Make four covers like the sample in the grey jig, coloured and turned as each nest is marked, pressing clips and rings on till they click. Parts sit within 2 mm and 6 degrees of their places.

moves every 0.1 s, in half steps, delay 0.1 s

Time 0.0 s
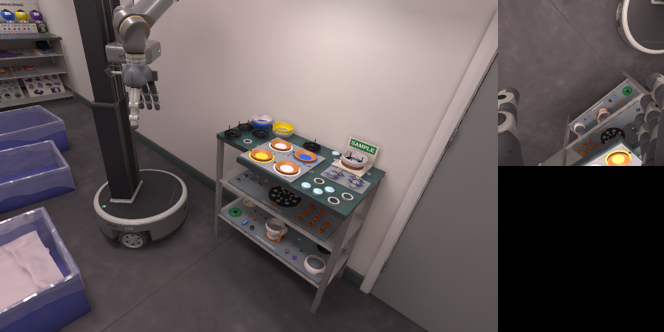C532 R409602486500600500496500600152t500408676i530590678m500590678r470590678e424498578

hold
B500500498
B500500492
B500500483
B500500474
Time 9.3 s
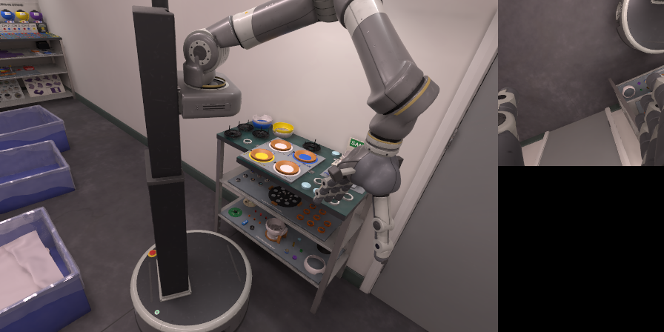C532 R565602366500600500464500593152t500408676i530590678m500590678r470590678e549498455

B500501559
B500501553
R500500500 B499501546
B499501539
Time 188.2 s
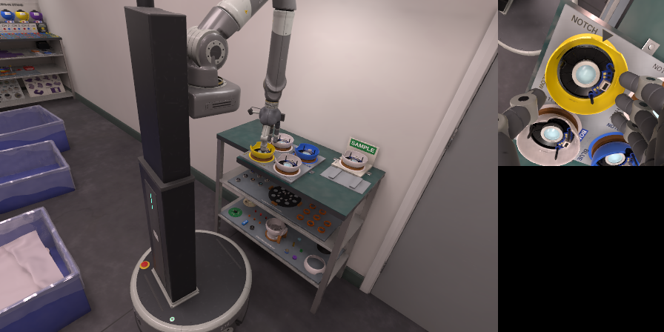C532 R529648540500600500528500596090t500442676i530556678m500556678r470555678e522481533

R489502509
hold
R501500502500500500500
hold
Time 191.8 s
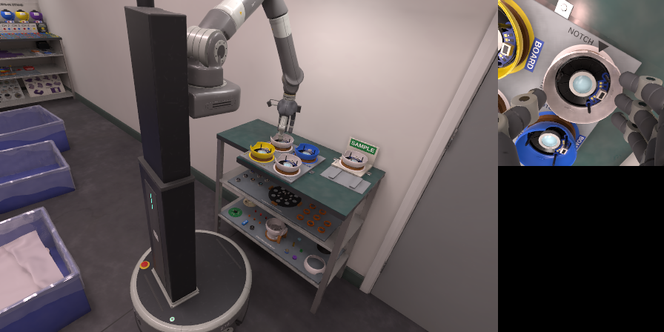C532 R553648572500600499528501596089t500443676i530556678m500555678r470555678e509492556

hold
hold
R499512498
R497522499
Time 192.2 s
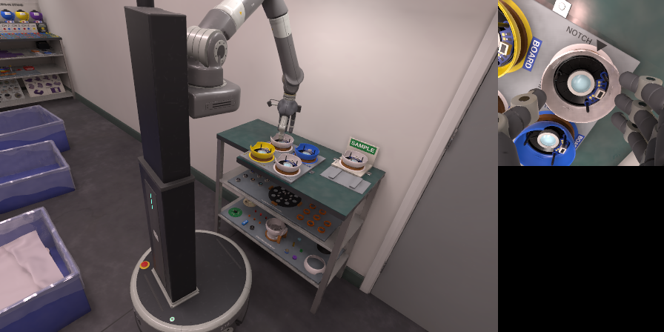C532 R553649572500600500528500596089t500443676i530556678m500555678r470555678e509492556

R498522501
R498518501
R497518499m500502500r500501500
R500522500m500503500
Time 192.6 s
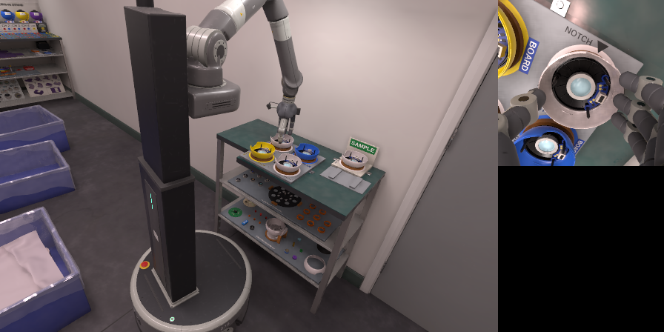C532 R553652572500600500528500596087t500442676i530556678m500553678r470555678e510495556

R500526500m500504500
R497528499m500505501
Rm500506501
R498524501m500507501
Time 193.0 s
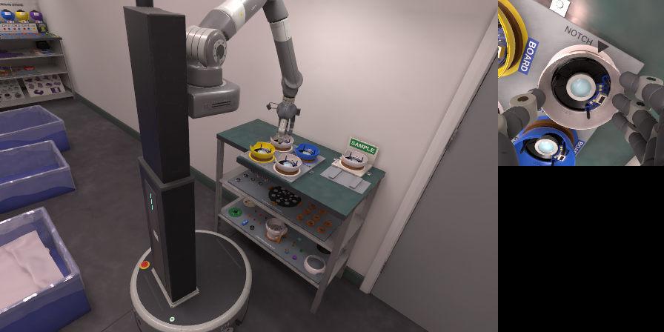C532 R553652572500600500529500596086t500442675i530556678m500551678r470556678e511496557

R498516501m500508501r500499500
R498506501t500501501i500499501m500509501
R498498501m500510501
R498492501m500510500
R500494500
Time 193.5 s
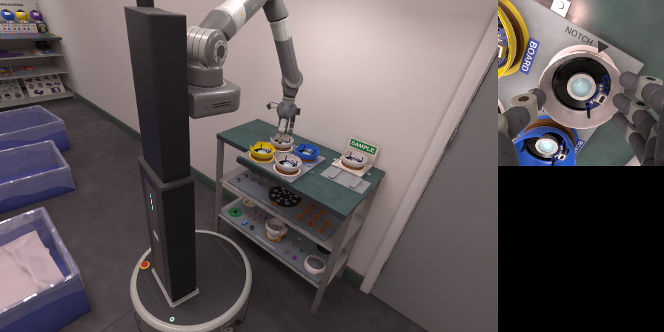C532 R553652572500600500528500596087t500443676i530556678m500553679r470556678e510495556

R500498500m500507499
Rm500499500
Rm500495500
R502498499m500494500
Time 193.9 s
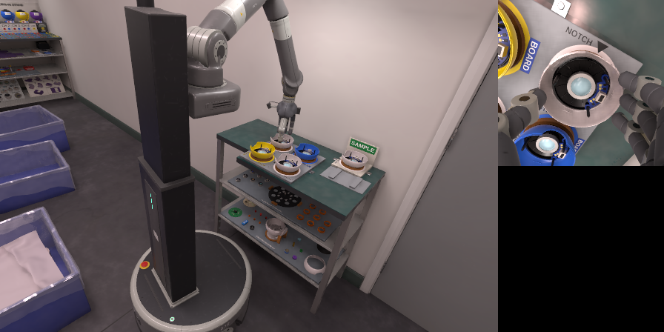C532 R553651572500600500528500596095t500443676i530555679m500561678r470556678e510494556

R509494492
R520490483
R537490465
R558490450e536498471
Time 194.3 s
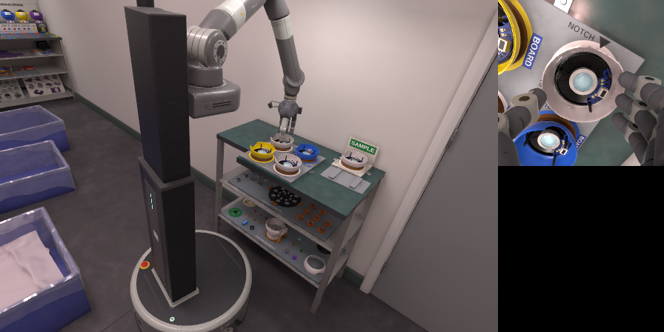C532 R555650571500600500528500596090t500443676i530555679m500556678r470556678e511493555

R576494437e548502463
R584496430e556506458
R576498432e552508459
R565500441e542510465
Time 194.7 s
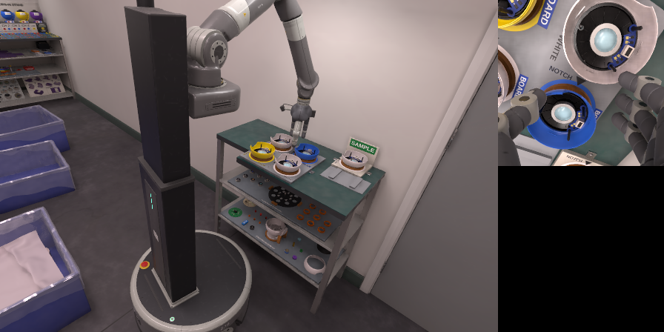C532 R570648558500600500528500596089t500443676i530555679m500556678r470555678e522494547

R544500461e530510477
R526502477e518506487
R513502490e507504496
Re502502499
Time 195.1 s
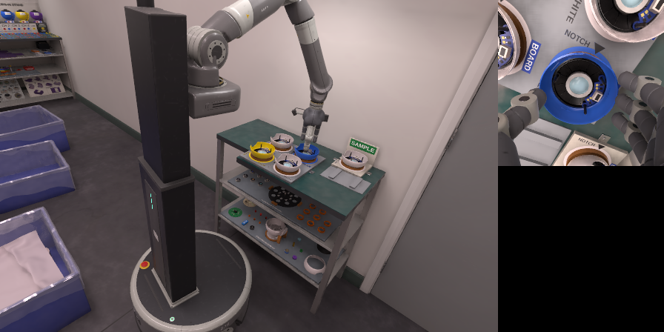C532 R581648548500600500528500596089t500443676i530555679m500556678r470555678e529495541

hold
hold
R498510501
R497520502
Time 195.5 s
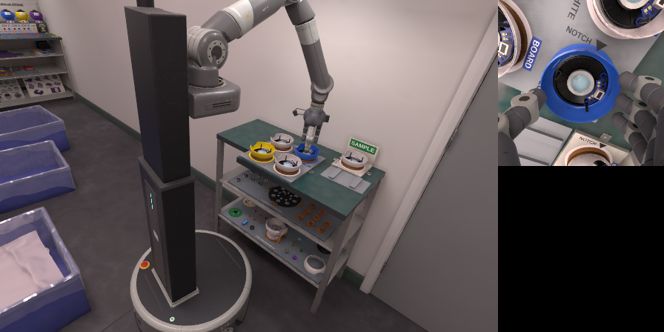C532 R581648548500600500528500596089t500443676i530555679m500556678r470555678e529496541

R498522501502500499500
R500518500
R499518498t500500499
R499524498
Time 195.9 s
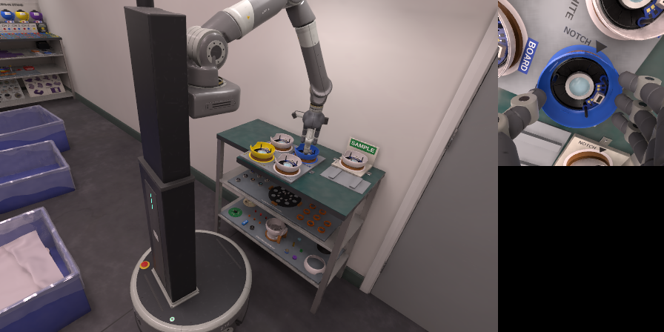C532 R581651548501600501528499596089t500443676i530555679m500555678r470555678e531497540

R499526498
R499528498
Rm500501502
R499526498t500500501
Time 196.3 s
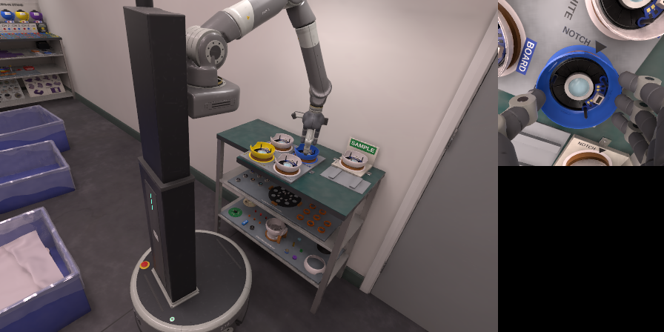C532 R581652548501600502528498596089t500442675i530555679m500555677r470555678e531498540

R499516498
R499508498t500501501
R499500498t500501501m500502502
R499494498m500502502
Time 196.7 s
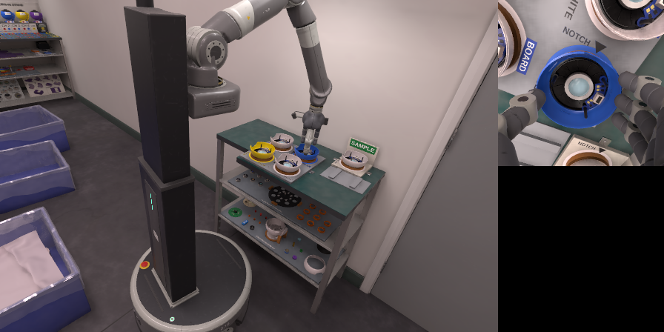C532 R581651548501600502528498596089t500442675i530555679m500555678r470555678e531497539

R499494498t500500501
Rm500499500
R500498500t500499500m500499499
hold
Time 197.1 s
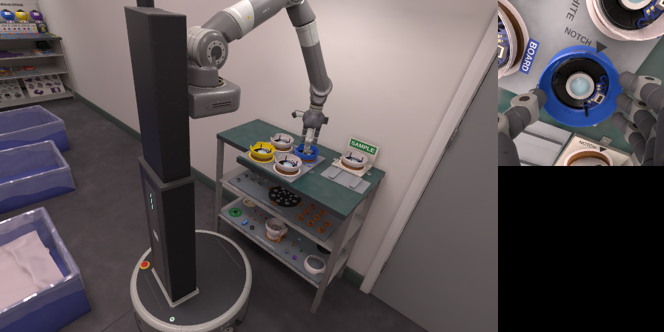C532 R581650548500600501528499596090t500443676i530555679m500557679r470555678e530497540

R498498501500498500500t500500499
R491494508500488500500e491496508
R478490518500476500500
R458490538498452501500
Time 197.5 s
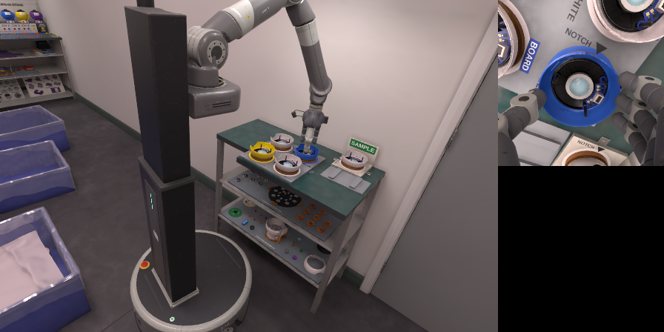C532 R580650549500600501525499597089t500443676i530555679m500556679r470555678e529496541

R441490553498430501500
R428490563500418500500
R423492569500412500500
R425494565500414500500
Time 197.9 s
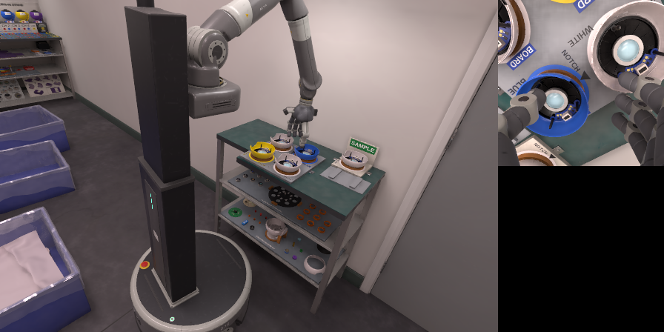C532 R568647559500600500476500597089t500443676i530555679m500556679r470555678e524491542

R433496560500424500500
R452498541498444501500
R471498525500466500500
R487498510500486500500
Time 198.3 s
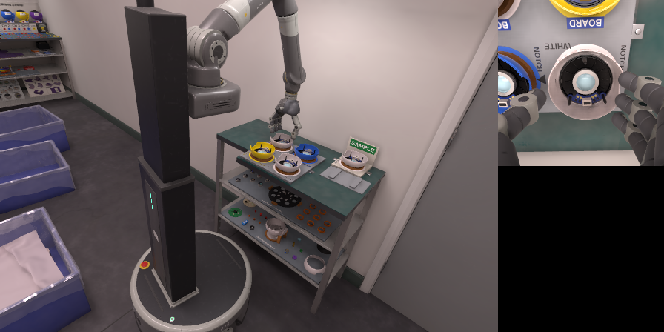C532 R553646572500600499425501566089t500443676i530555679m500556679r470555678e518489546

R497500502
hold
hold
Rt500513500i500514499m500489499r500513500
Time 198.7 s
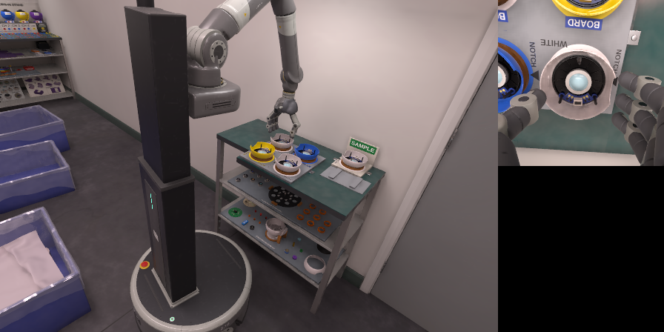C532 R552646573500600499423501564089t500443676i530555679m500556679r470555678e518489546

Rt500530501i500512501m500480501r500510501
Rt500529501i500514500r500512500
Rt500526500i500510500m500484501r500510500
Rt500515499i500510500m500483500r500510500
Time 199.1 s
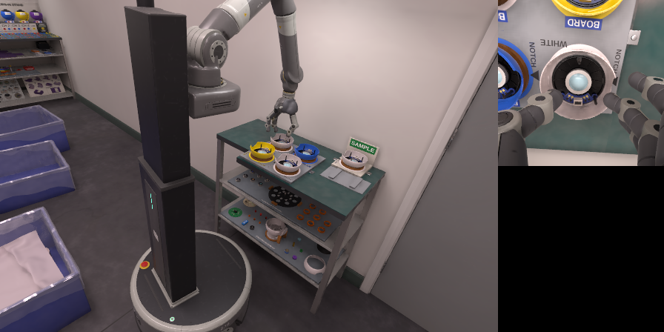C532 R552646573500600499423501564047t500468677i530569679m500538679r470568679e518489546

Ri500509500m500482499r500509500
Ri500509500r500508500
Ri500509499r500508500
Ri500509499r500508500
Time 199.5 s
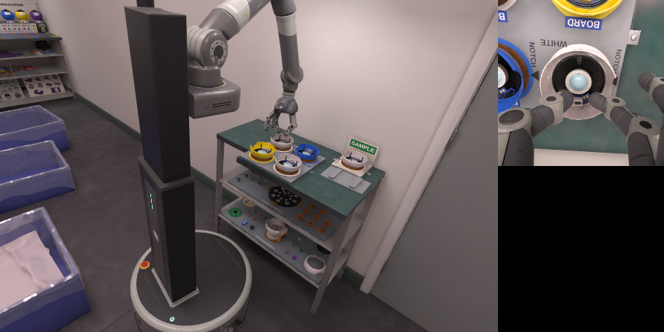C532 R552646573500600499423501564018t500478676i530581679m500520679r470580679e518489546

Ri500509498r500508499
Ri500509498r500509498
Ri500508498r500510497
R500502500r500508497
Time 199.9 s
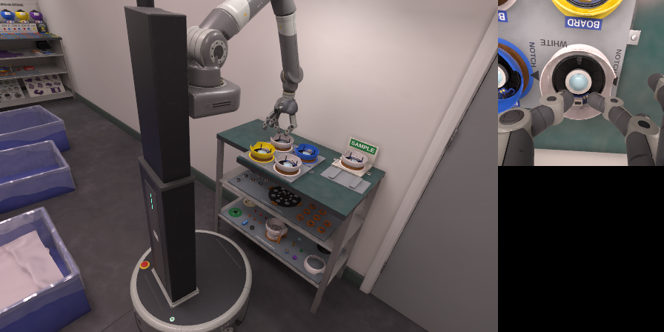C532 R552646573500600499423501564016t500479676i530593677m500518678r470591677e518489546

R500518500501498502500
R502536499e515526509
R503542498r500501500
R499538498502500499500
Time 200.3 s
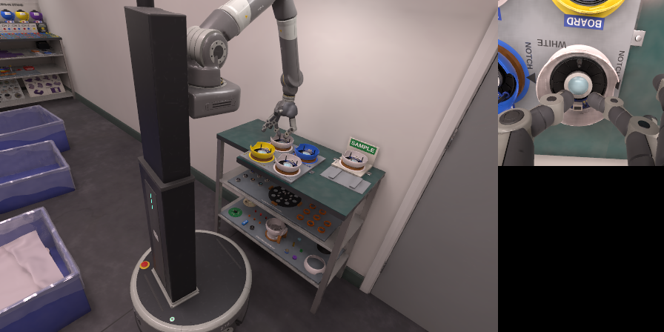C532 R552652573499600500423500563016t500479676i530597676m500518678r470597675e520492547

R499530498
R501522497
R500516500
R500514500
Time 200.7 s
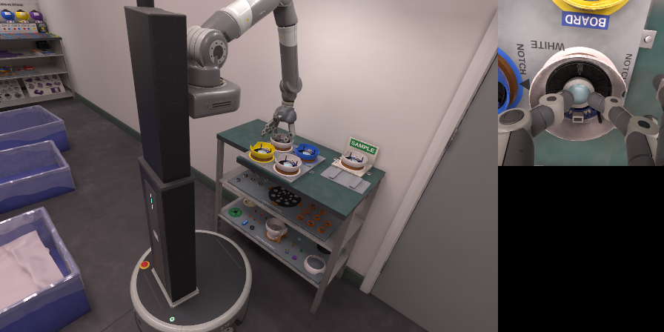C532 R552658573500600500423500563016t500479676i530597676m500518678r470597675e522497549

R498518501
R500522500m500501500
R500526500t500501501
R500528500
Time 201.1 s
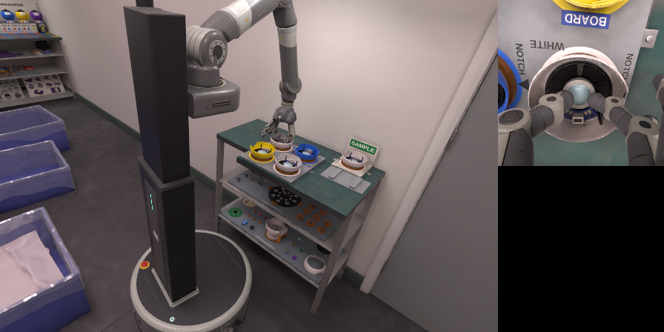C532 R553658573501600500423500563016t500480675i530597676m500519677r470597675e523498549

Rt500500503m500500502
R498526501
R498518501
R498508501
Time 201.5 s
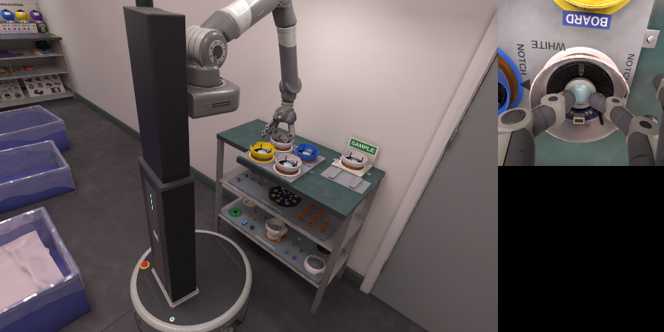C532 R553658573501600500423501563015t500481676i530597676m500520678r470597675e522498550

R498500501
R498494501t500497499m500499499
R498494501t500497497
Rt500498498
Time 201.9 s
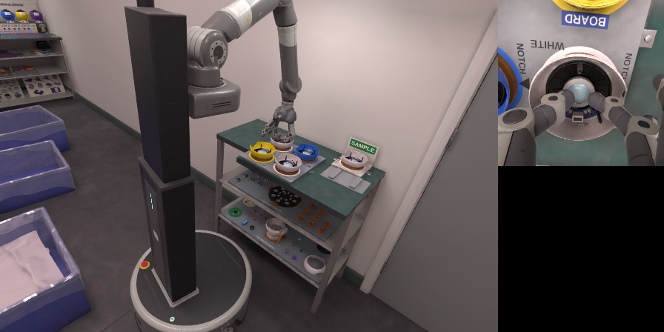C532 R552657573500600500423500563016t500479677i530597676m500519679r470597675e522497549

Rt500500499
Rt500501501
R499498498
R491484489
R482470478
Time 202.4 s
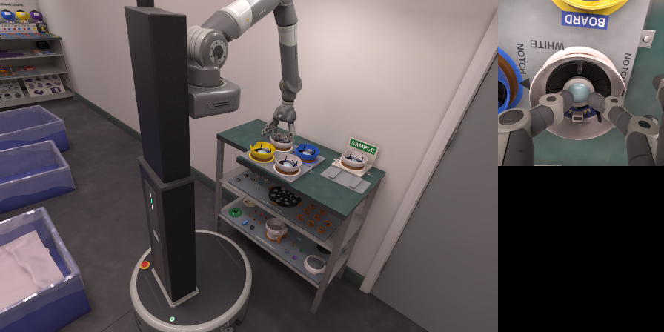C532 R552657573500600501423500563016t500479676i530597676m500518678r470597675e522497548

R462458458500502500500
R445456438
R432470424498502501500
R425490417498504501500
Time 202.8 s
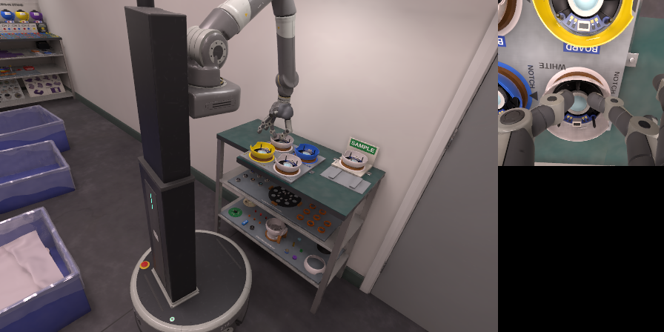C532 R544649564500600501423500564015t500479676i530597676m500518678r470597675e519486543

R430506421
R439512432498502501500
R458512451
R475510471
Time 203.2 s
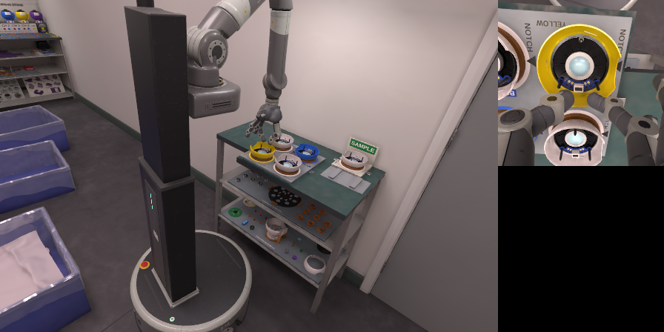C532 R529648547500600500425500566015t500479676i530597676m500518678r470597675e519481538

R487506487
hold
hold
hold
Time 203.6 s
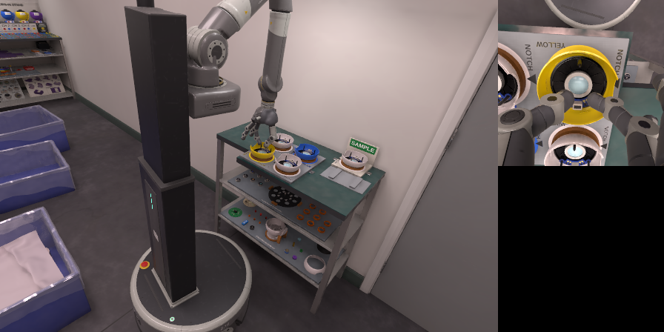C532 R526650543500600500425500566015t500479676i530597676m500518678r470597675e520482537

R502514499500502500500
R502526499
R500530500
R500526500
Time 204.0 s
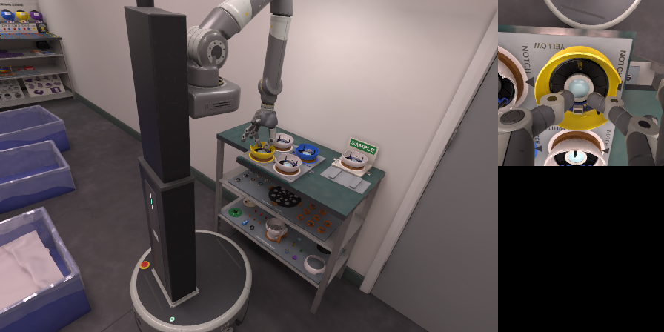C532 R526654543500600500425500566015t500479676i530597676m500518678r470597675e523486539

R500520500
R500516500
R500514500
R500514500
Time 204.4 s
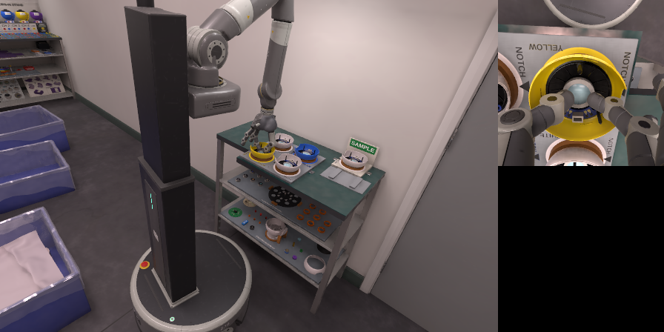C532 R526658543500600500425500566015t500479676i530597676m500518678r470597675e524490540

R500518500
R500522500m500501501
R498524501
R498528501t500498501m500499502
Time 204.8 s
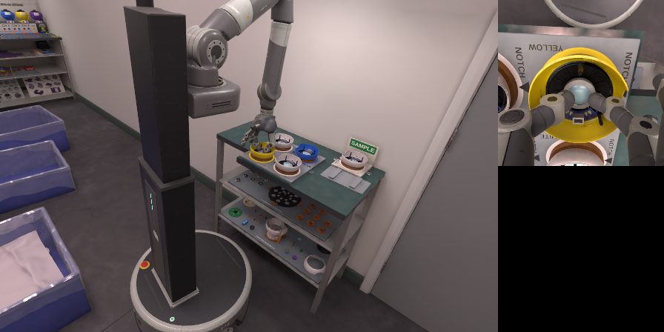C532 R526658543501600500425501567016t500480675i530597676m500519677r470597675e524490541

Rt500498502m500499503
R500526500t500498503
R502518499
R502508499
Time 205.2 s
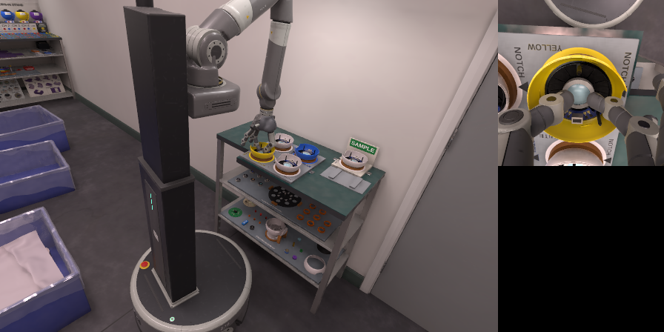C532 R526658543501600500425501567015t500479676i530597676m500518678r470597675e524490542

R502502499
R502496499t500500498m500502498
R500494500m500503497
hold
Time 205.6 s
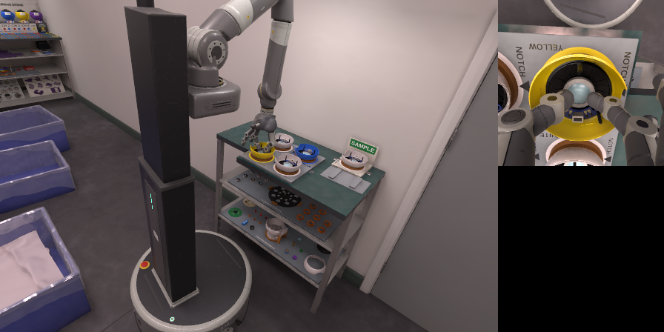C532 R526657543500600500425500566015t500479676i530597676m500518678r470597675e524490540

Rt500500499m500501500
Rt500500501
R502500499500502500500m500499501
R504494495500510500500
R507488493500522500500
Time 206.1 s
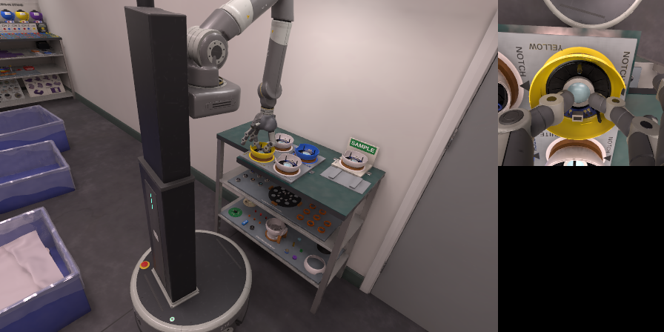C532 R526657543500600500426500567017t500479676i530597676m500519678r470597675e524489540

R513478487500542500500
R519470481500562500500
R526468477500578500500
R529472475500586500500
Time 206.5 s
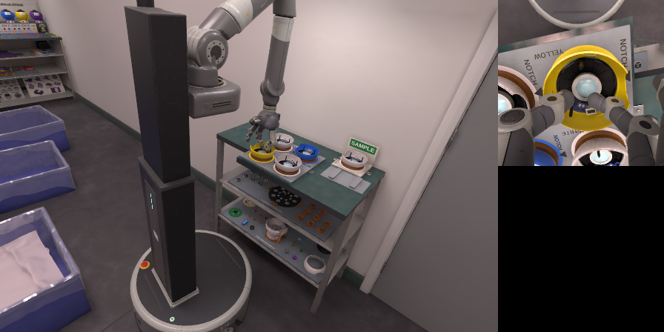C532 R529652540500600500450500586016t500479676i530597676m500519678r470597675e524484535

R531480474500590500500
R529486475500590500500
R531492474500588500500
R531498474500588500500
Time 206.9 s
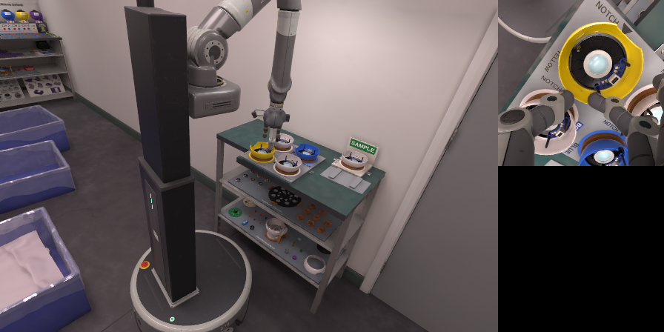C532 R535647535500600500516500599016t500479676i530597676m500519678r470597675e525480529

R529500475500588500500e503504498
R529502475500590500500e502506503
R529504475500594500500e504508507
R530506472500590500500e505510511
